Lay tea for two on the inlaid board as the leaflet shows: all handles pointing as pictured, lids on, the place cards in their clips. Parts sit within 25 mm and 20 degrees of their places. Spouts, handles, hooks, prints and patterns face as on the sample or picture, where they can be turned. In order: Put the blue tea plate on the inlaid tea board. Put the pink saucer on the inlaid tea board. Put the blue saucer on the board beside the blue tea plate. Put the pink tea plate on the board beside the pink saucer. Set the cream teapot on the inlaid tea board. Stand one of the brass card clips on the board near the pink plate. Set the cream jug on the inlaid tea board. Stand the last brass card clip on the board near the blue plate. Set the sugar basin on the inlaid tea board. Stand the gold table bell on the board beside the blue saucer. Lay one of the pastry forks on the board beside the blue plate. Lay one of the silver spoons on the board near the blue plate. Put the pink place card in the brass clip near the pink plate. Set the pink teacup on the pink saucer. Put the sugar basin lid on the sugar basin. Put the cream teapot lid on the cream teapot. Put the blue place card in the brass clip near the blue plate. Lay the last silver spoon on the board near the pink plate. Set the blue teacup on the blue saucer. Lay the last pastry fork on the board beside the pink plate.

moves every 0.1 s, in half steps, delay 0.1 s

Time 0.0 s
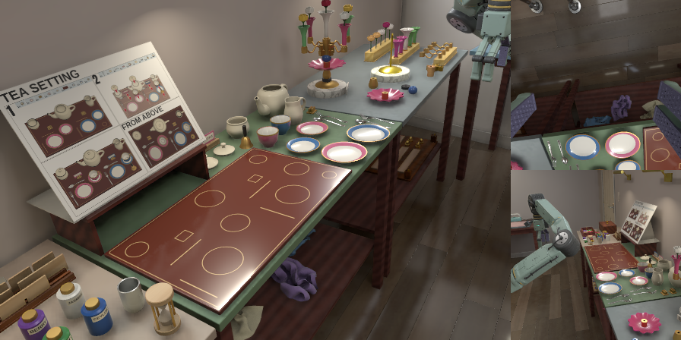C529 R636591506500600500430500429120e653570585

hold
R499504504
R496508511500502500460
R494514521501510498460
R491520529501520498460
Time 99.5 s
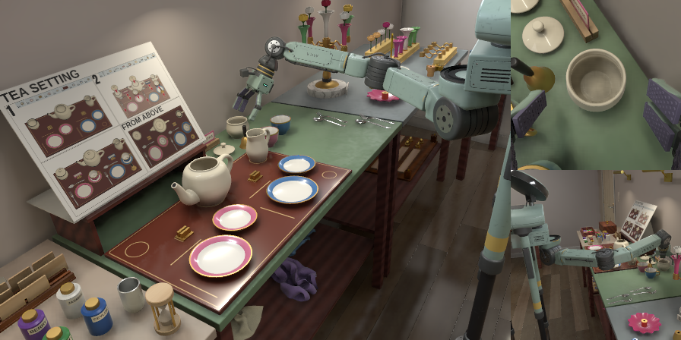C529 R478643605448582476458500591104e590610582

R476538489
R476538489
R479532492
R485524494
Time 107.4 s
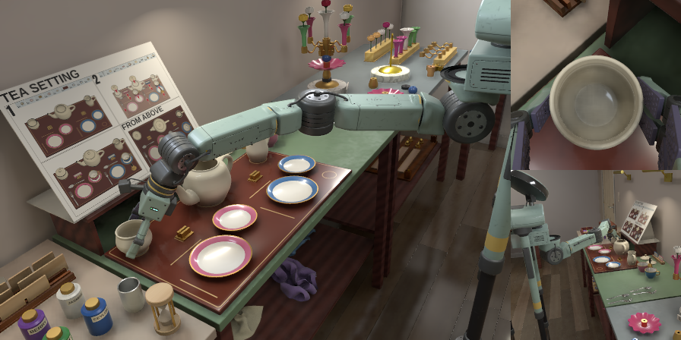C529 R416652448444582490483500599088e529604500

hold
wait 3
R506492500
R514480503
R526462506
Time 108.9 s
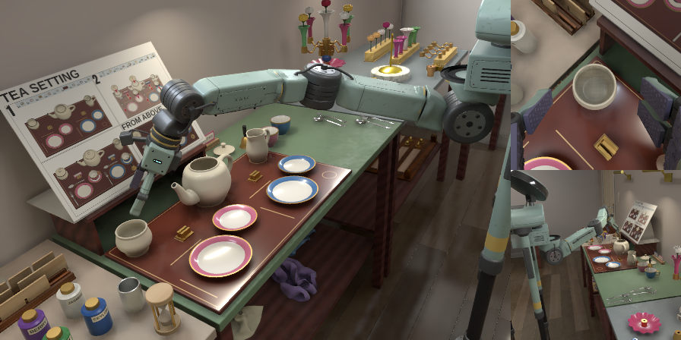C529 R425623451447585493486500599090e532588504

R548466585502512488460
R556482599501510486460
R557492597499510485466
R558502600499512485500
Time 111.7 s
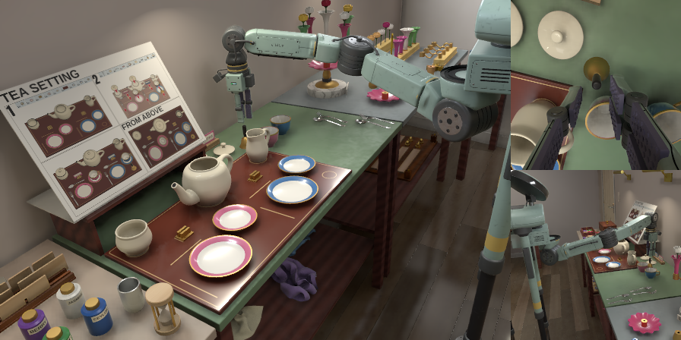C529 R479634580500600500534500594031e566589566

hold
R497506501
R497516501
R498530499
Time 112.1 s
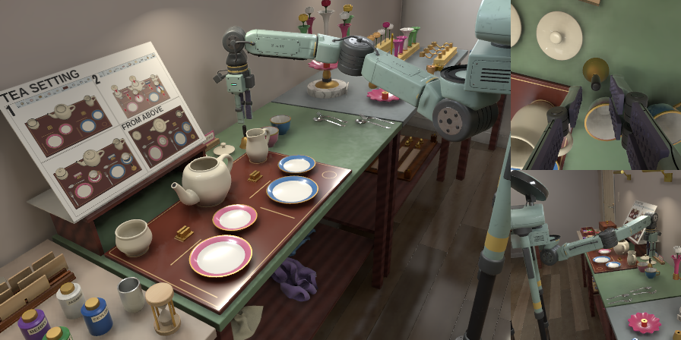C529 R479635580500600500534500594031e566590566

R498540499
R497538501
R498532499
R500524500
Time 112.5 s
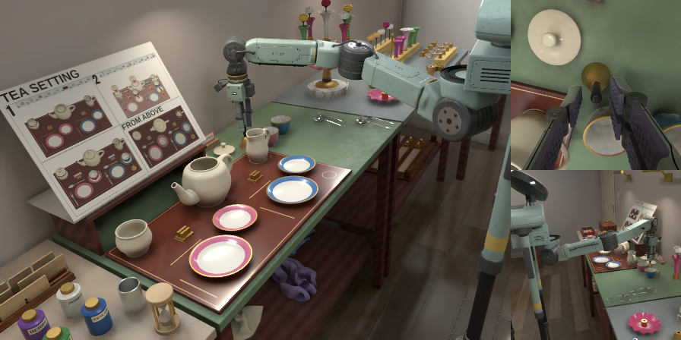C529 R478642580500600500534500594031e567593567

R502518501
R500508500
hold
hold
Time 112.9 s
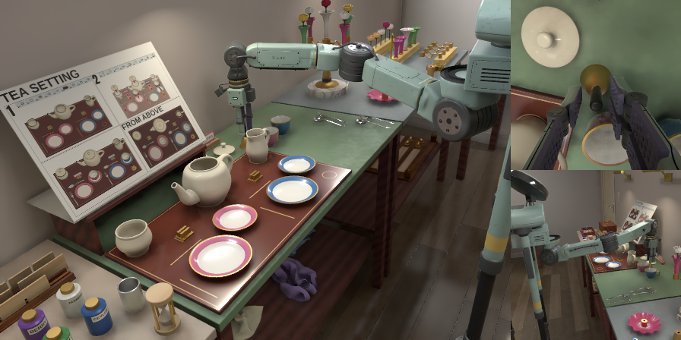C529 R478645580500600500534500594031e567595568

R500500500500500500469
hold
hold
hold
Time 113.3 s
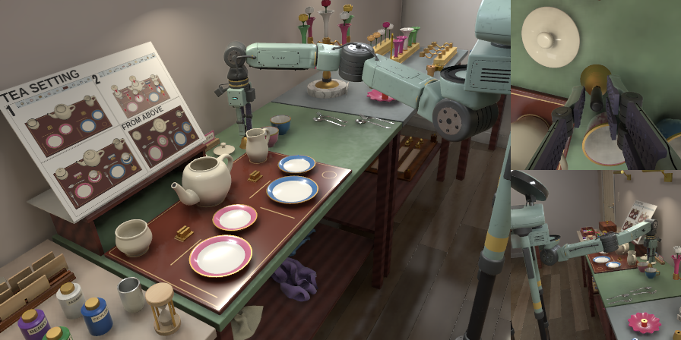C529 R478645580500600500534500594020e567595568

hold
hold
hold
hold
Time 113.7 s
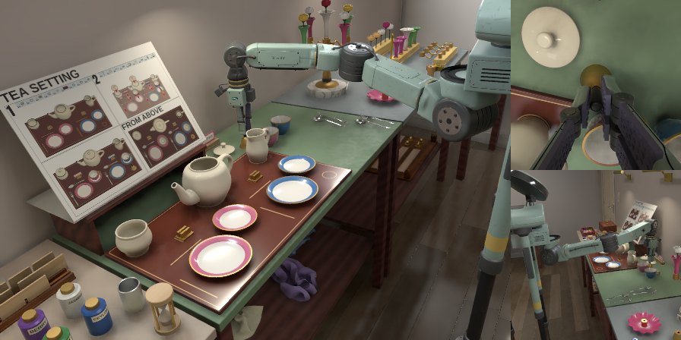C529 R478645580500600500534500594011e567595568

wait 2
R500488500
R500474500
R500452500
R500432500
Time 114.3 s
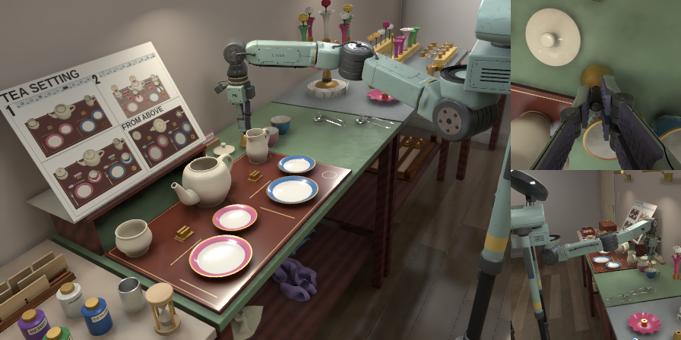C529 R478642580500600500534500594011e567594568

R501410498
R504398495
R515402484
R529416470
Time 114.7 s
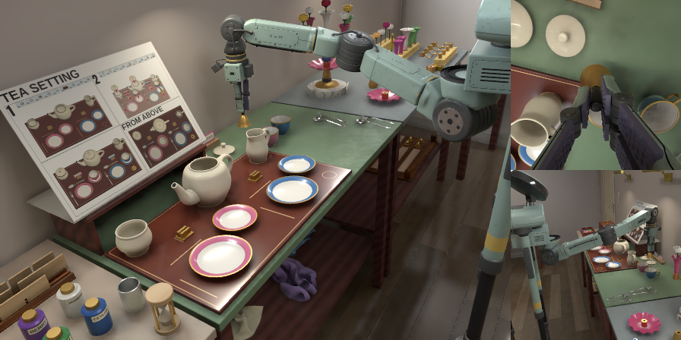C529 R479623579500600500534500594011e565585563

R549444452
R561470436
R572492425
R576506420
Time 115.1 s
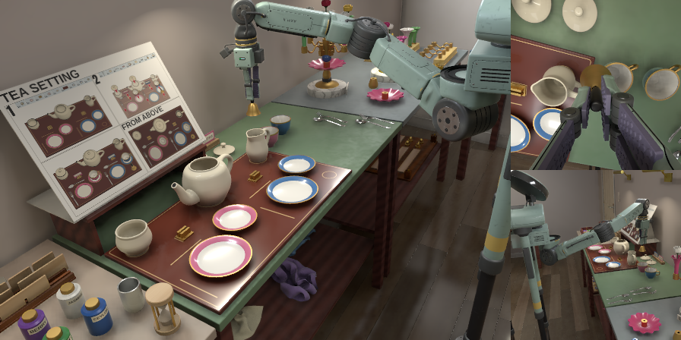C529 R489612568499600501534499594011e574578567

R579512419
R576512420
R577514418e554502521
R578514416
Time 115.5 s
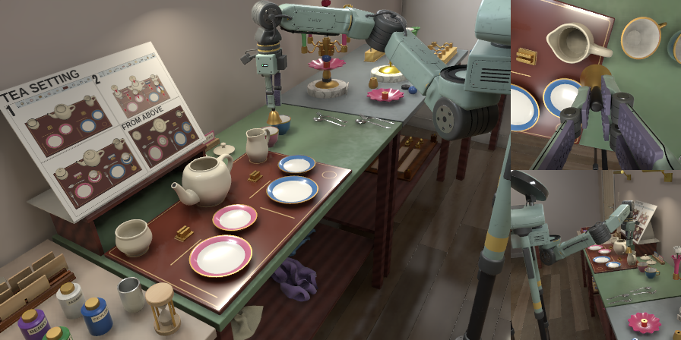C529 R505614552499600501534499594011e589575573

R578514416
R578512416
R577512418
R576516420
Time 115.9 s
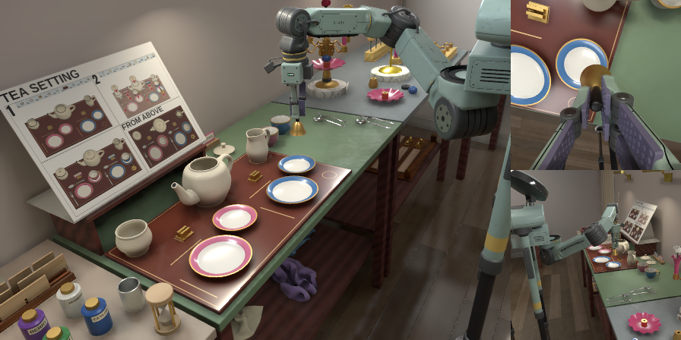C529 R522617534499600501534499594011e599574576

R571530427
R565546431e513514510
R546560449e491544518
R528568468e485558522
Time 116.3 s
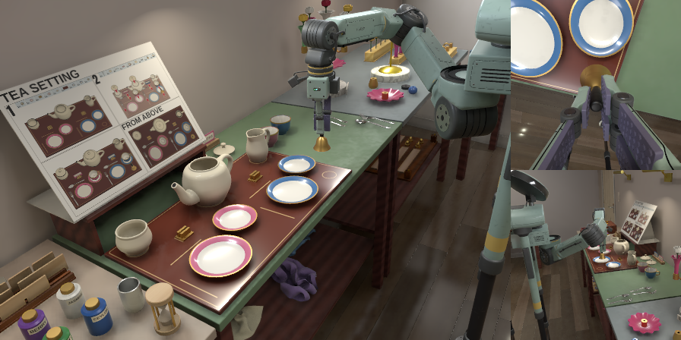C529 R536624519500600501534499594011e604574577

R513556484
R505536493
R501516498
hold
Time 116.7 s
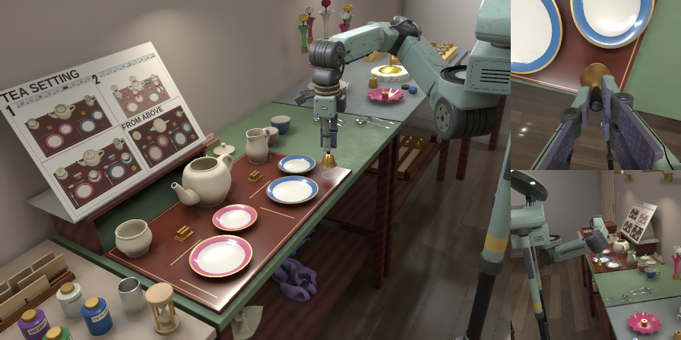C529 R539635516500600500534500594011e602582579

R500500500
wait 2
R502508501
R502516501
R502526501
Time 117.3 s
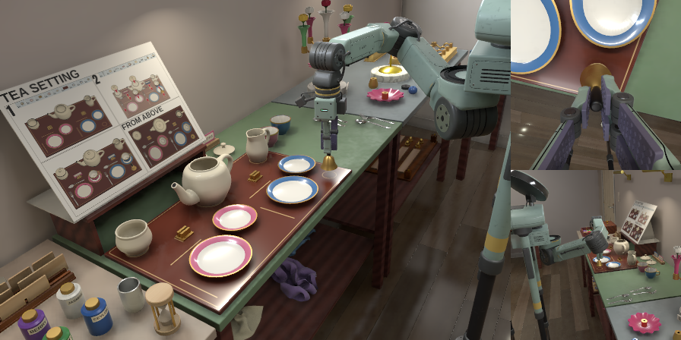C529 R539636516500600500534500594011e602583580

R502530501
R502526501
R500520500
hold
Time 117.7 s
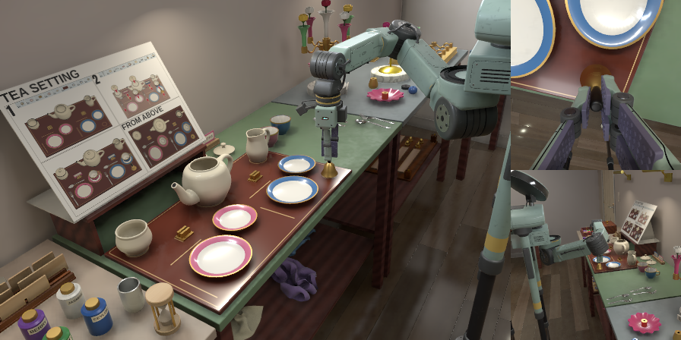C529 R539642517500600500534500594011e602585580

R500504500500500500516
hold
hold
hold
hold
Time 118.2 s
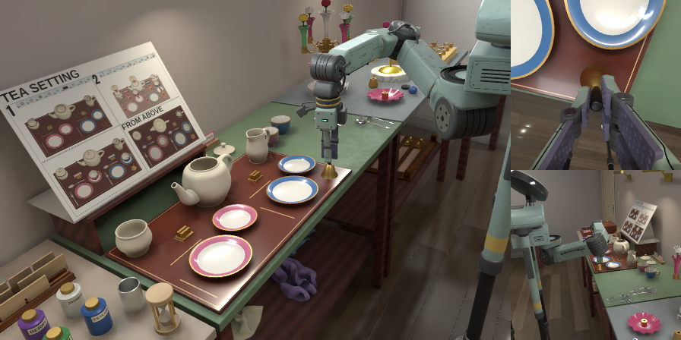C529 R539643516500600500534500594011e602585581

hold
hold
hold
hold
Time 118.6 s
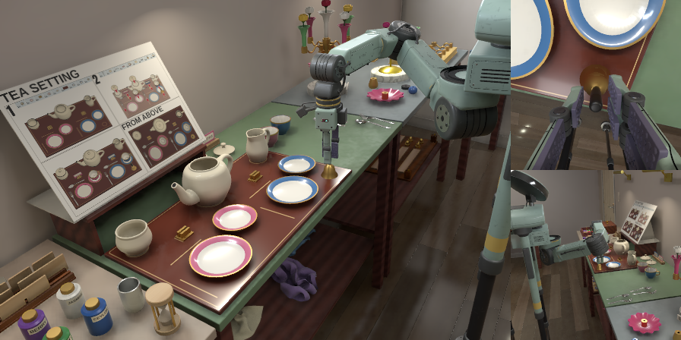C529 R539643517500600500534500594027e602585581

hold
R500488500
R500476500
R500460500
R502452505
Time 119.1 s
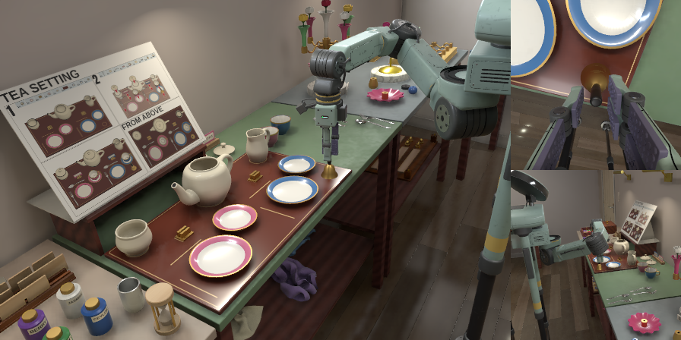C529 R539639516500600500534500594027e603584580

R515456523
R528466545500502500497
R540480567498506499500
R551488584500508500500e597534516
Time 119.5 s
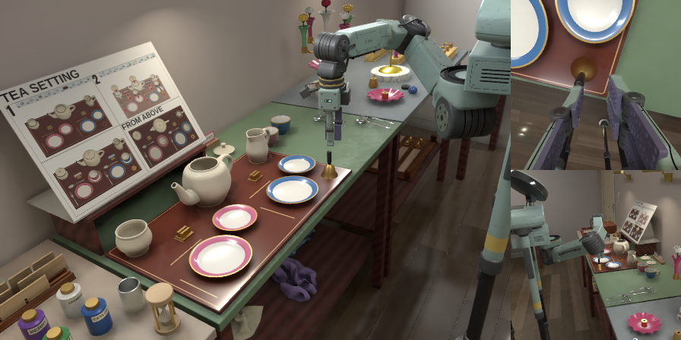C529 R543631523500600500535500594026e609582581

R559496592500510500500e608534510
R559504592501510498500e616508494
R559508596501510498500e616502483
R557508595503508499500e609496474
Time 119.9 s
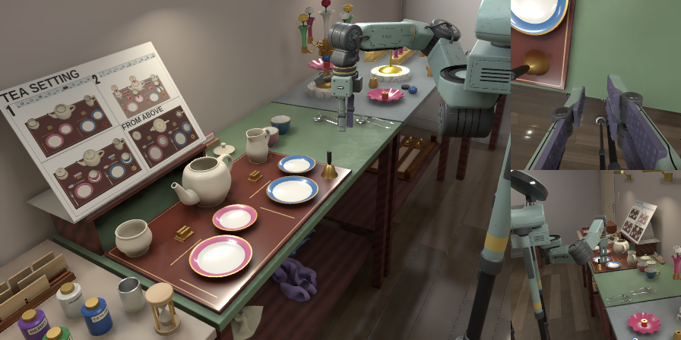C529 R555631542500600499542501591024e632587582

R559508596502508501500e603498467
R558510593501510498500e589508470
R557512591501510498500e580502467
R557514591501510498500e570492463
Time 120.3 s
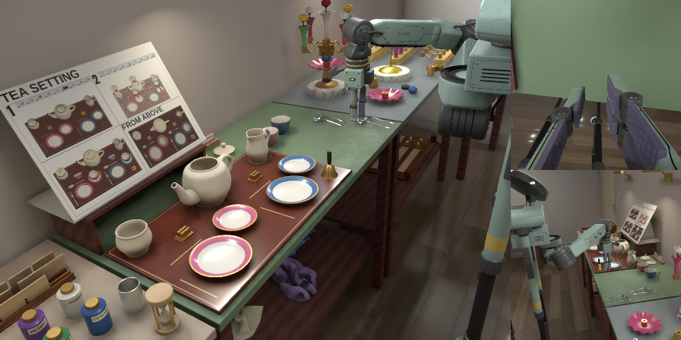C529 R567633562500600499548501588024e654589576

R560514594502510501500e561502466
R558514593502508501500
R556516593502508501500
R556518593501510498500
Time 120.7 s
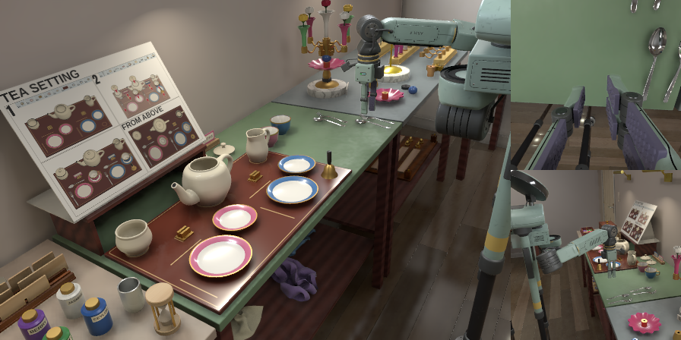C529 R580636582500600499554501584024e667590569

R555522590501510498500e527502480
R555526590503510499500e523488479
R549528579e516498487
R539530565502504501500e511508494
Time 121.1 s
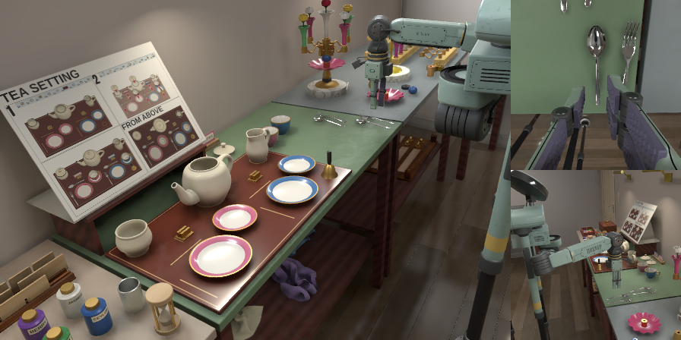C529 R592640601500600499559500580024e673592565

R524530544e507516498
R510524523
R502514507
hold
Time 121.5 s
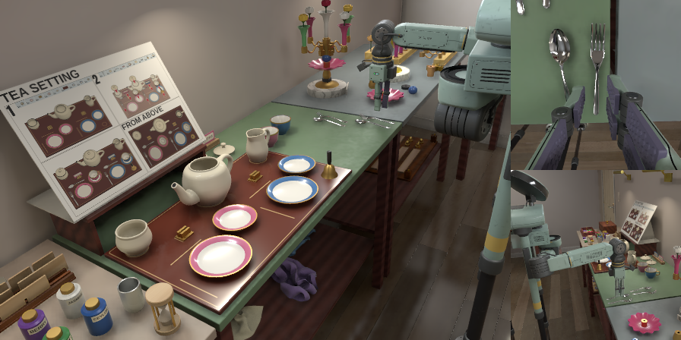C529 R597646609499600499560501580024e675594564

hold
hold
R501506498501502498500
R501516498
R501530498500504500500
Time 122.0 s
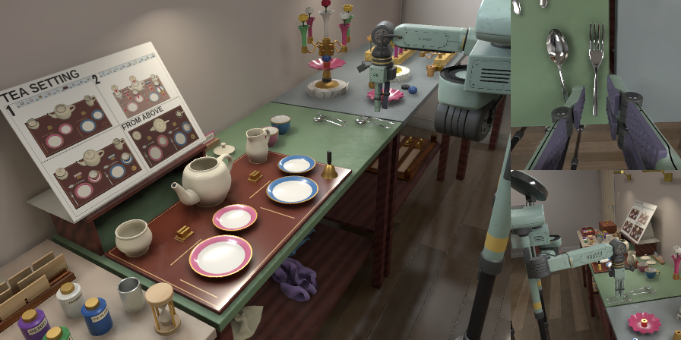C529 R597647609500600500561500579024e675595564

R501540498
R501538498500504500500
R501532498
R498524499
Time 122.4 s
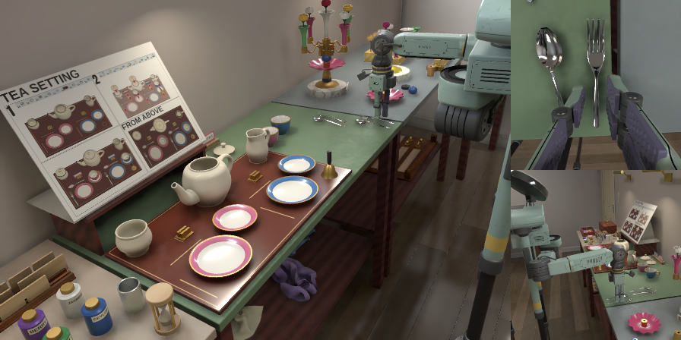C529 R597655608500600500563500578024e676598564

R500516500
R500510500
hold
R500504500500500500490
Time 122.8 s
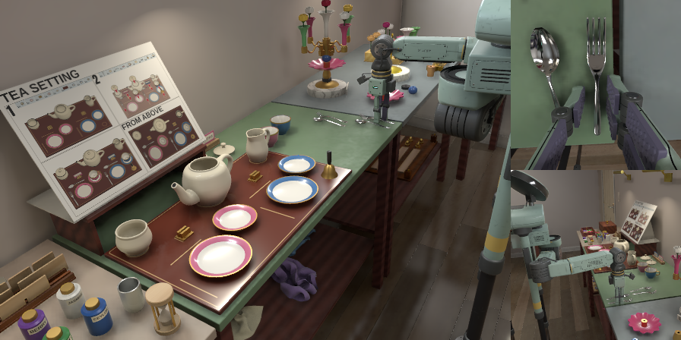C529 R597657608500600500563500578024e676599565

R500504500500500500490
R500504500500500500490
R500502500500500500481
R500502500
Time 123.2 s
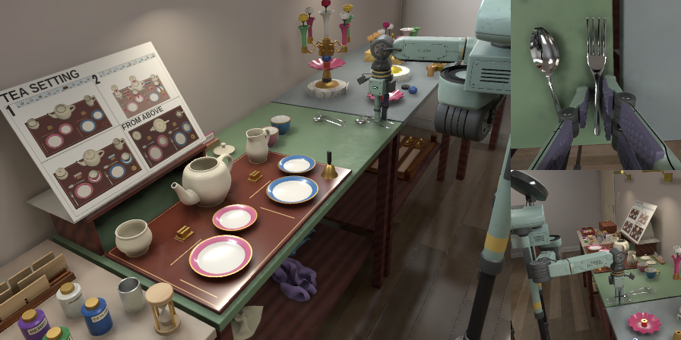C529 R597657608500600500563500578013e676600565

hold
hold
hold
hold
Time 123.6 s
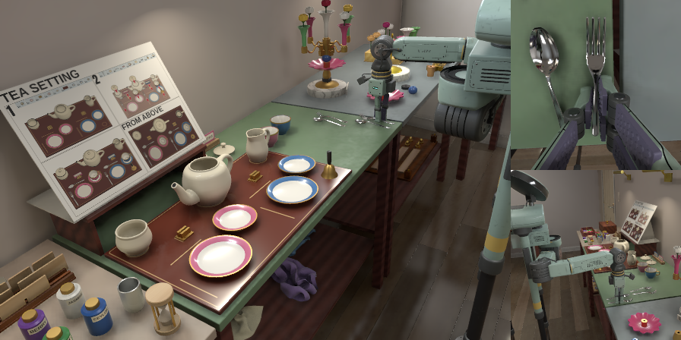C529 R597658608500600500563500578006e676600565

hold
R500490500
R499476497
R494458489
R483446476
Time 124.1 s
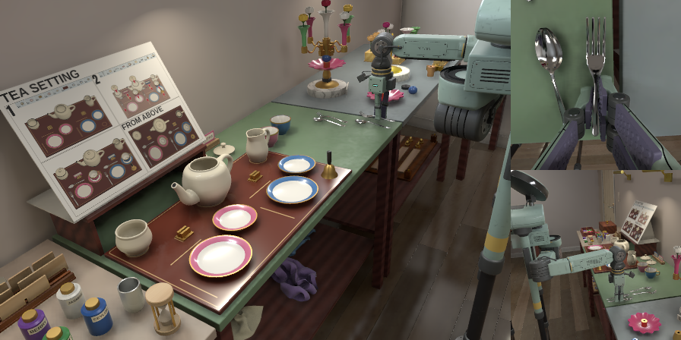C529 R597654608500600500563500578005e676598564

R465442452
R451446432500498500500
R443456420
R440466417
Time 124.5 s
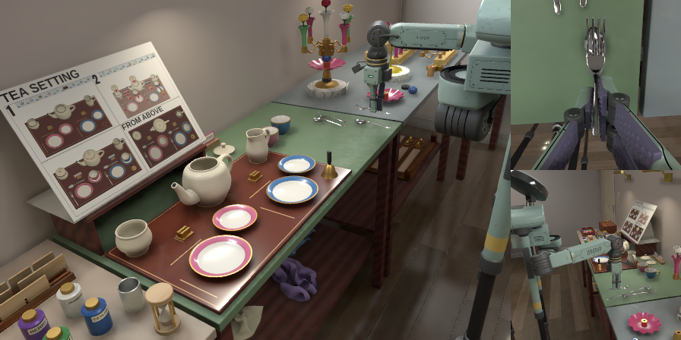C529 R589643597500600501562499578005e674591565

R436472411
R438478411497498501500
R438480411
R436482411
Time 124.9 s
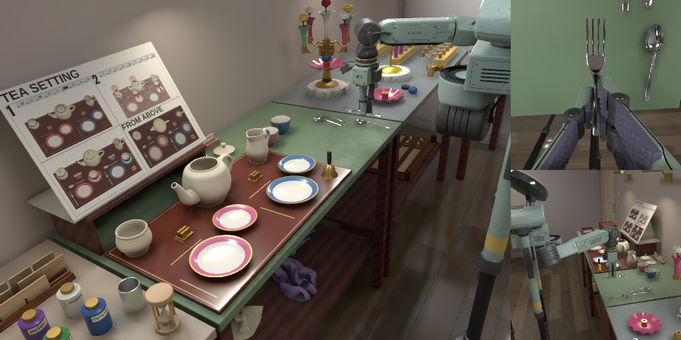C529 R576637578500600500562500579005e666585568

R436484411500498500500
R438486411e429494533
R437488409e418508539
R436490411497498501500e411494530
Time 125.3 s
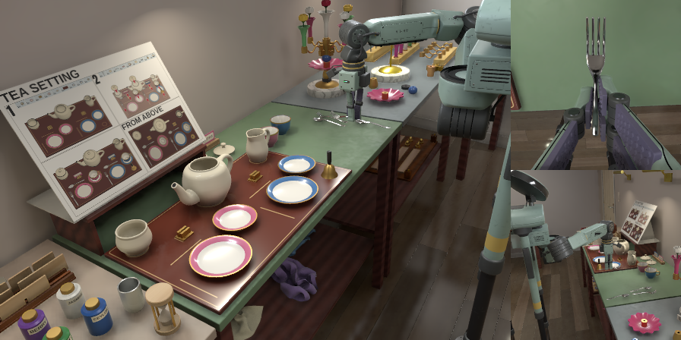C529 R562634559500600501561499579005e653579573

R435490413e404492525
R434488410e394500523
R438488411e394496514
R439488410498498499500e384504511
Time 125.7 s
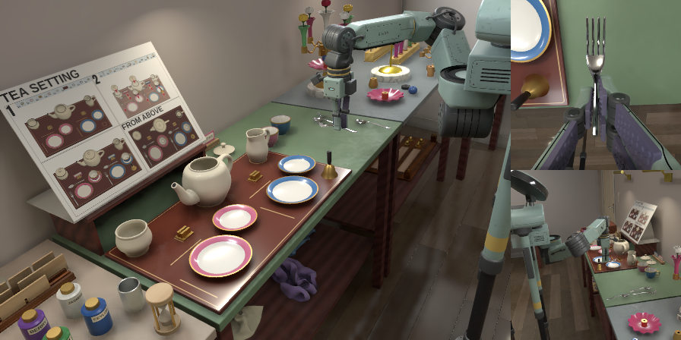C529 R549632540500600501560499580005e632578579

R437488409e382496499
R435490413499498502500e381502490
R435490413e382506484
R437490409e384496472
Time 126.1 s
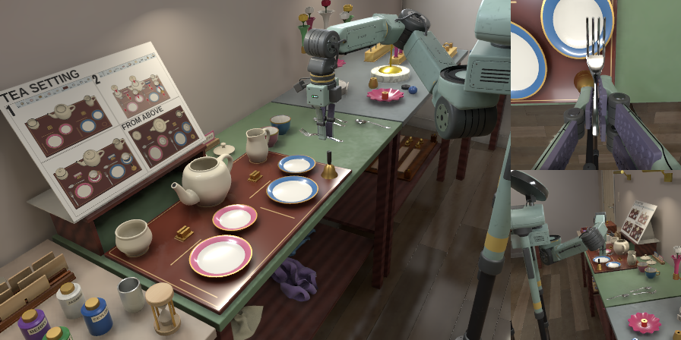C529 R535629521501600500559499581005e607578579

R438494411500498500500e395486461
R438496411e387508458
R436502411e390516453
R436506411e403504445
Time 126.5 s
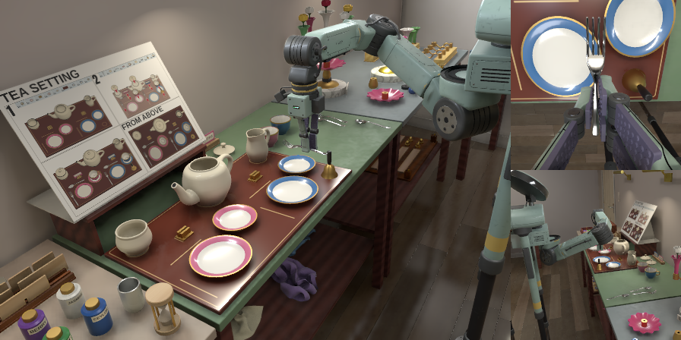C529 R522628502501600501558499581005e582578571

R437512409499498502500
R439522414
R439538419
R447550428
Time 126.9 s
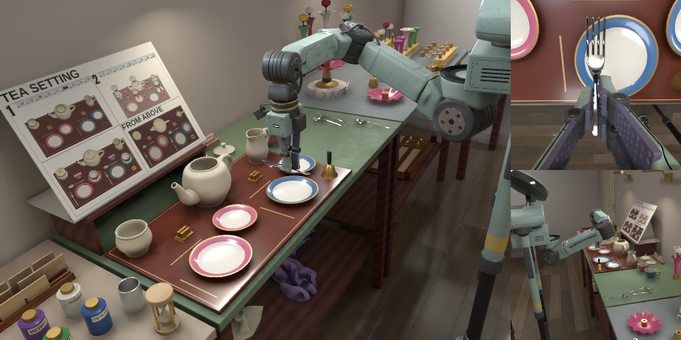C529 R509632483501600501558499582005e562578558

R461562446
R474566466499498502500
R489554485
R498536495
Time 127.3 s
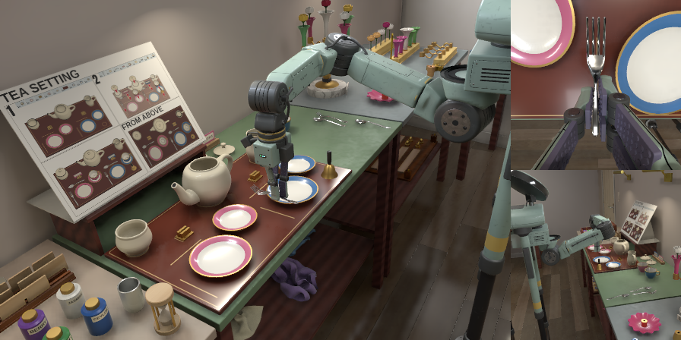C529 R501644473501600501557499582005e551582548

R500518500
hold
R499500502
hold
hold
